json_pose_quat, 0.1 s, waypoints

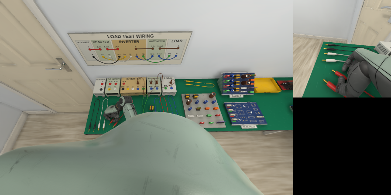R 287 354 -1, -41 -4 -91, 9 99 -8, 7, tips 22 37 129, 24 75 131, 8 52 89, -14 48 79. Base. Head 15 61. Camera 93 17 889, 46 12 -88, 26 -97 0
{"arm": {"position": [0.287, 0.354, -0.001], "rotation": [0.209, -0.051, -0.976, 0.030], "gripper": 0.007, "thumb": [0.022, 0.037, 0.129], "index": [0.024, 0.075, 0.131], "middle": [0.008, 0.052, 0.089], "ring": [-0.014, 0.048, 0.079]}, "base": [0.000, 0.000, 0.000], "head": [0.263, 1.072]}

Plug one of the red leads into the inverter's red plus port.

{"arm": {"position": [0.287, 0.358, -0.002], "rotation": [0.209, -0.048, -0.977, 0.015], "gripper": 0.009, "middle": [0.008, 0.053, 0.089]}, "base": [0.000, 0.000, -0.001], "head": [0.265, 1.072]}
